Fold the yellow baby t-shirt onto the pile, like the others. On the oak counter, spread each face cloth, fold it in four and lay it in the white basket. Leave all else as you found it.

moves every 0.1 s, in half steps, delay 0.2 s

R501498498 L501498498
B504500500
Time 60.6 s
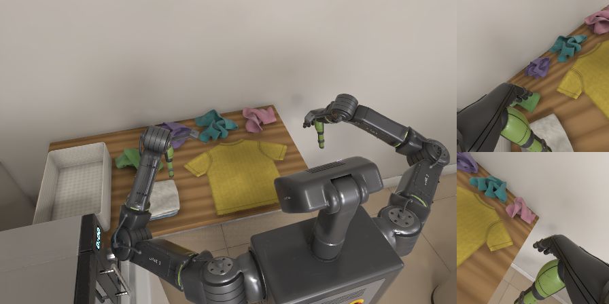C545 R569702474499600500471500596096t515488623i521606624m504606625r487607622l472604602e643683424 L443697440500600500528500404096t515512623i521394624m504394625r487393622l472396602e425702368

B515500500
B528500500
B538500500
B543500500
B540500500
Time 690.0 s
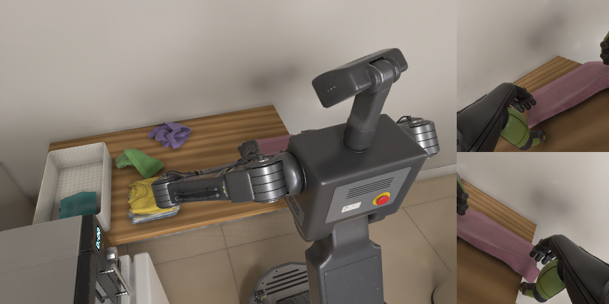C545 R564733488477593529478466591052t515513624i521580625m504579625r487580621l472582610e655700472 L517733477508593536521534408051t515487624i521420625m504422625r487421622l472419610e448692404

R500496496494500499500 L503496495494500499500
R502496497494500499500 L503496495494500499500
R502496497
hold
hold
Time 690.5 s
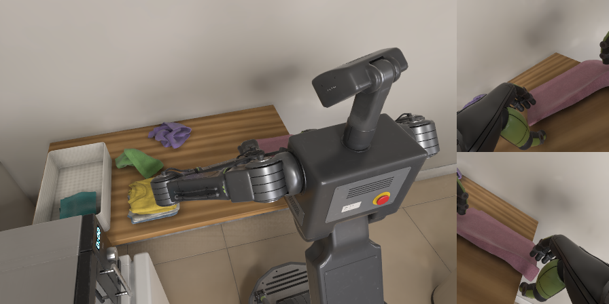C545 R565732487478595523478472593052t515513624i521580625m504580625r487581622l472583609e655698474 L517733476509595530522528407052t515487624i521419625m504420625r487419621l472417609e448691405

R500478504495496497500 L499470502490508501500t500499500r500503500l500503500
R499458513489492495500 L499444506482518503500t500493500i500503500m500501500
R501456517489490495500 L500446507482524503500t500497500m500503500
R502462515490490494500 L505462508483524504500t500493500i500504500m500502500
R506468513494492494500 L507472507488526504500t500501500i500501500e493462515
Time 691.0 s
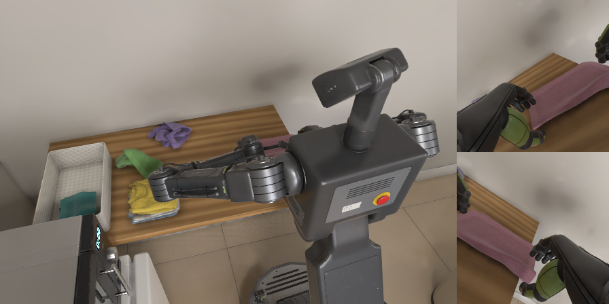C545 R565728488479596519474476594052t515513624i521580625m504580625r487581622l472583609e655695476 L517727476510597523516521404050t515485624i521420625m504420625r487421621l472419609e446685407

R512476512500492496500 L512480507491528504500t500502500e497464517
R519480514502492497500 L518484509491528504500e498476518
R527480517503492495500 L523484512492528505500e505480526
R533482518503492495500 L525486513492528505500
R538486519503492495500 L527490514491528506500
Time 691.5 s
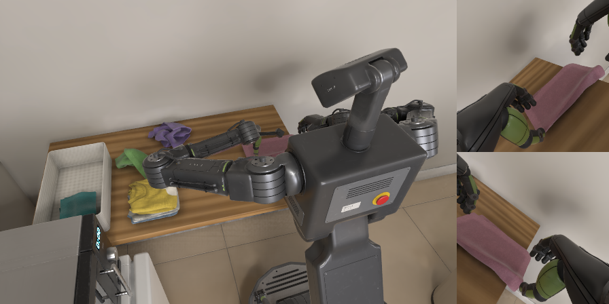C545 R567720492483598513466482592052t515513624i521580625m504580625r487581622l472583609e660687478 L519720478510599509490510401046t515483624i521423625m504422625r487422621l472420609e445676411

R541486521505492496500e550462476 L530490516492528505500
R544488520505492496500 L533492515492530505500
R544488520503494495500 L531494514492530505500
R545490518503494495500 L530494516492528505500
R543494517505492496500 L528496515491526506500
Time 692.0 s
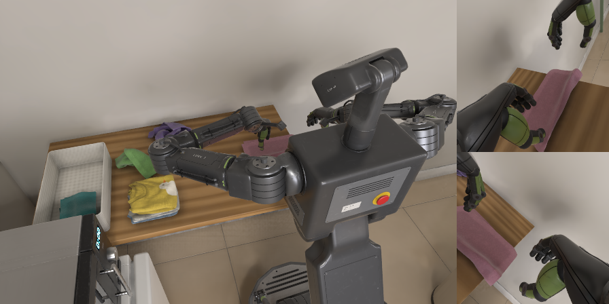C545 R578717498486598516458480588052t515513624i521580625m504580625r487581622l472583609e672678472 L527718482506600499463501407047t515484624i521423625m504422625r487422621l472420609e448671421

R543496517505492496500 L528496515493526507500
R542496516504492498500 L531498514492528509500
R539496512503492499500 L531498514493528512500
R539498512502492501500 L530500516493526512500
R538498514503492502500 L530498516494526510500
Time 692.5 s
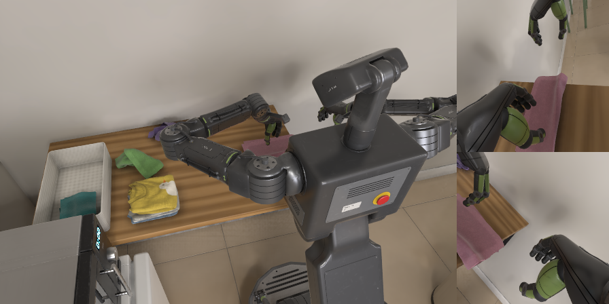C545 R590715504489598518451478584052t515513624i521580625m504580625r487581622l472583609e684670462 L535717487497599490440490421047t515484624i521423625m504422625r487422621l472420609e456668433

R538498511503492502500 L532498517495526511500
R538498511502494501500 L532500517495526511500
R539500512501494503500 L534500516494526510500
R539500512502492501500 L534502516493526512500
R539498512503492502500 L535502519493526512500
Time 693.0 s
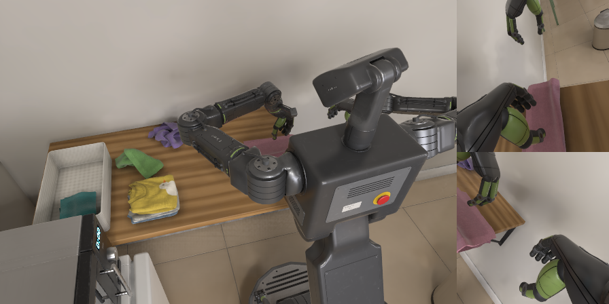C545 R601715508486597520445476580052t515513624i521580625m504580625r487581622l472583609e692663451 L544717492483598487424478439047t515484624i521423625m504422625r487422621l472420609e468666445

R539498510503492502500 L535502519494528510500
R539498510502492501500 L535504519495528511500
R536498510502492501500 L533504518495524511500e564488530
R523498505 L520502510496514507500
R507498500
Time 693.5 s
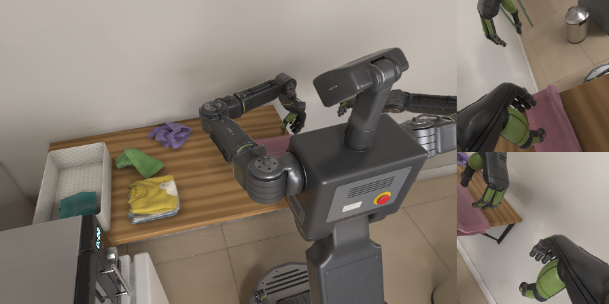C545 R612715512483596521439473575052t515513624i521580625m504580625r487581622l472583609e696657442 L553718498468594487414466463047t515484624i521423625m504422625r487422621l472420609e484664455

L498498496
hold
hold
hold
L514500499499504506500t500505500i500495500m500495500r500495500l501495500
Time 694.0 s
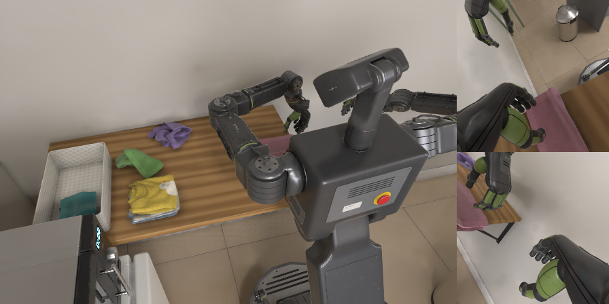C545 R615715513482596521438472574052t515513624i521580625m504580625r487581622l472583609e697656440 L556719499464593487413462469047t515484624i521423625m504422625r487422621l472420609e489663457

L528504501497506512500
L532508501496506514500
L528510501496506514500t500502500l500499500
L522512499496508514500i500499500
L519512500497508512500
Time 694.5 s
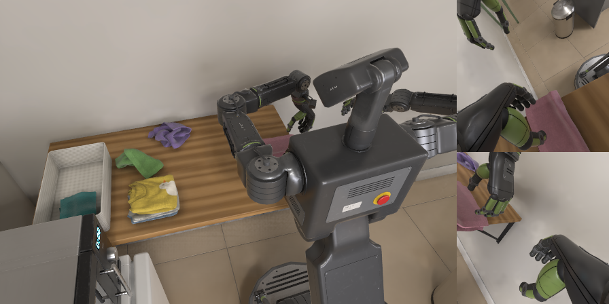C545 R615715513482596521438472574052t515513624i521580625m504580625r487581622l472583609e697656440 L561720500458589486415455473056t515488624i521418625m504417625r487417621l473415609e497662460

L513514498497506512500
L508516498498504511500
L506518499499502509500
L504522500498502508500
L504526500499502506500e529526499
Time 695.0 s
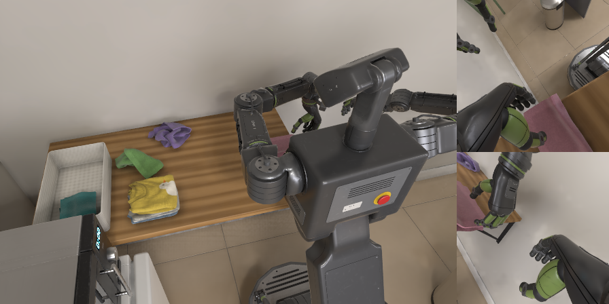C545 R615715513482596521438472574052t515513624i521580625m504580625r487581622l472583609e697656440 L565724500446583486420444479057t515489624i521417625m504417625r487417621l473415609e509663462

L504528498499502506500e525528497
L502526497498502508500e530524497
L501526498500502507500e528524496
L499526497500500504500e521524496
L497524498500500504500e518526494
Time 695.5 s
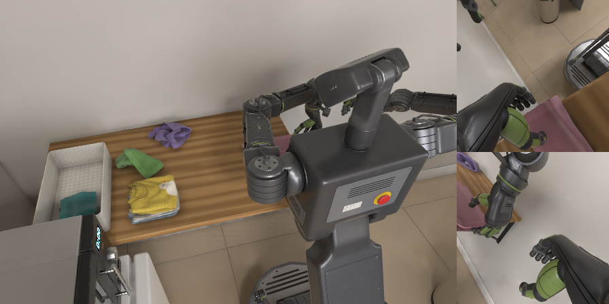C545 R615715513482596521438472574052t515513624i521580625m504580625r487581622l472583609e697656440 L566731501440578485424438482057t515489624i521417625m504417625r487417621l473415609e516669461

L491524495e506524494
L485520493e492512498
L478512494
L477502491
L475496492
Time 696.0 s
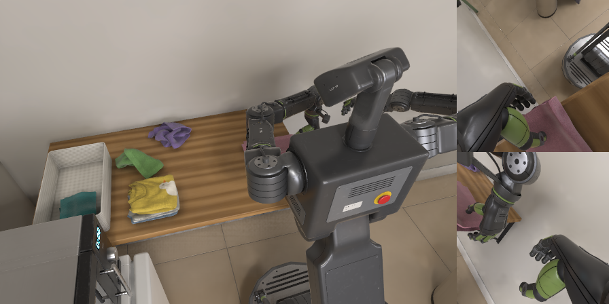C545 R615715513482596521438472574052t515513624i521580625m504580625r487581622l472583609e697656440 L565739501437576485426435482057t515489624i521417625m504417625r487417621l473415609e518674460

L475496492
L483498494
L493498496
hold
hold
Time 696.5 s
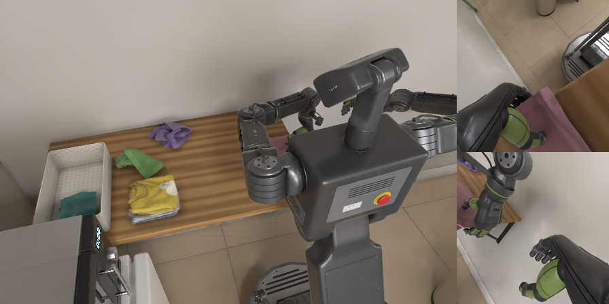C545 R615715513482596521438472574052t515513624i521580625m504580625r487581622l472583609e697656440 L559739499437577485426436482057t515489624i521417625m504417625r487417621l473415609e511675460

hold
hold
L496498495
hold
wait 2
L497500498t500509500i500490500m500491500r500491500l500495499
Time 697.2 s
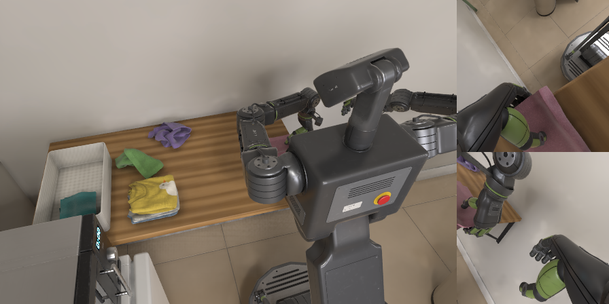C545 R615715513482596521438473574052t515513624i521580625m504580625r487581622l472583609e697656440 L559739499437576485426436482057t515489624i521417625m504417625r487417621l473415609e510675460

L495502497i500491500m500489500
L495502497m500492500r500493500
L496502495m500499500
L496504495l501499500
L495504497
L495502497l500498499
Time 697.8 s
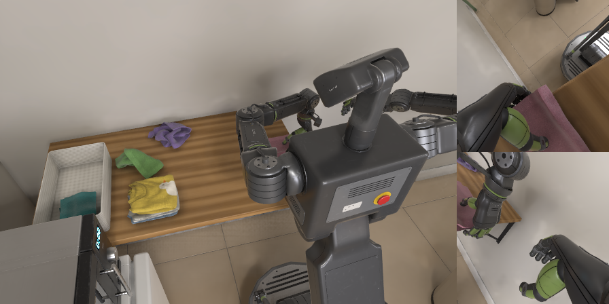C545 R615715513482596521438472574052t515513624i521580625m504580625r487581622l472583609e697656440 L558740499437576485426436482075t515498624i521408626m504407625r487408621l472410608e510675460

L495502497l499498499
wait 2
L499498497
hold
Lt500494500i500505500m500506500r500507500l500509502
L498494496t500488500i500511500m500512500r500513500l500510502
L495490497t500488500i500511500m500512500r500512500l500509501
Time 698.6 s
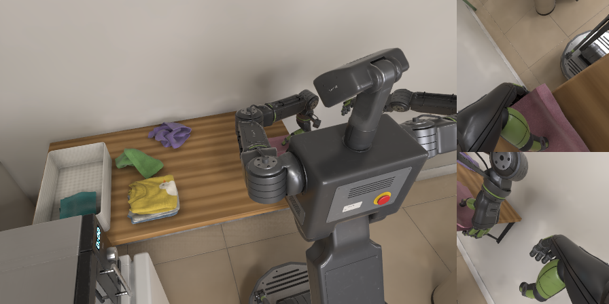C545 R615715513482596521438472574052t515513624i521580625m504580625r487581622l472583609e697656440 L557741499437576485426436482075t515498624i521408625m504408625r487408621l472407607e509676459

L495488497t500495500i500506500m500506500r500504500l500503500
L493486496t500494500i500503500r500505500l500503500
L493484496t501487498i500508499m500505499r500502500l500503500
L492484498t500493499i500506499m500504499l500503500
L492484498i500506500m500506500l500504500
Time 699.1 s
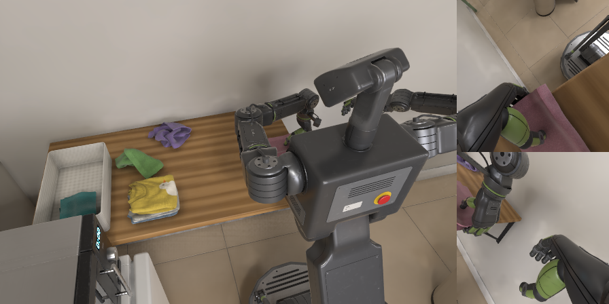C545 R615715513482596521438472574052t515513624i521580625m504580625r487581622l472583609e697656440 L557740499438577485425436483054t515486624i521417626m504417626r487418621l472418609e509675460

L494482499t500500501i500507500m500507499l500504500
L492486498i500506500
Lt500499500i500506500l501502500
Lt500498499i500507499m501507499l501502500
L498498496500500500500
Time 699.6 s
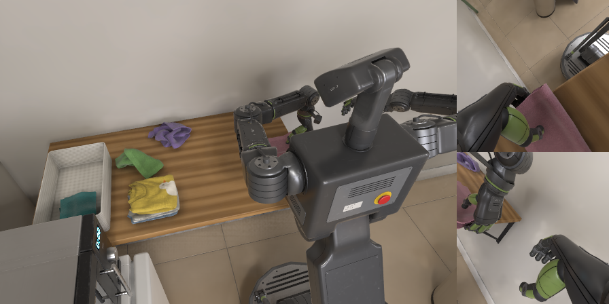C545 R615715513482596521438472574052t515513624i521580625m504580625r487581622l472583609e697656440 L558736499438577485425436483045t515478624i521419625m504418626r487418622l472424609e508674460

Lt500499500l500501500
Li500506500m500506499l500501500
Ll500501500
Lt500499500m500506499r500501500l500501500
Lt500506501i500502500m500503500r500504500l500495500
L495494497i500502500m500504500
L497490498501500503500i500503500
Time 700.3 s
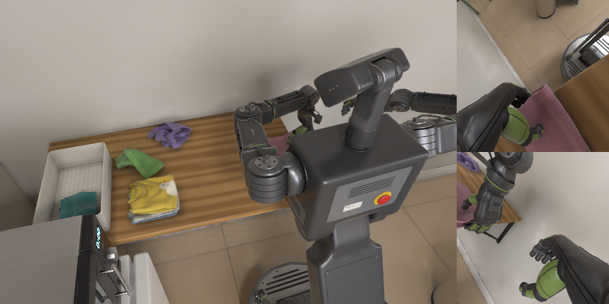C545 R615715513482596521438472574052t515513624i521580625m504580625r487581622l472583609e697656440 L558736498438577485424437483040t515476624i521422625m504421625r487419622l473426609e508674460

L498488499i500504500m500505499r500502500
L498488499501500503500m500505499
L497488498i500504500m500505499
L497488498
L494488499m500505500
